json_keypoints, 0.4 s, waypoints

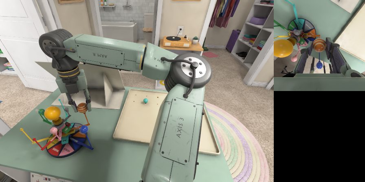R 622 186 176, 0 0 -100, 26 -97 0, 39. Base. Camera 242 -6 532, 79 -6 -61, -7 -100 0
{"arm": {"points": [622.2, 186.7, 295.7, 614.7, 214.6, 175.6, 630.0, 158.0, 175.8]}, "base": [0.0, 0.0, 0.000]}

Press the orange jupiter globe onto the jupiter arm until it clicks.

{"arm": {"points": [622.5, 186.7, 283.5, 615.9, 210.5, 163.5, 628.9, 162.6, 163.5]}, "base": [0.1, 0.1, 0.000]}
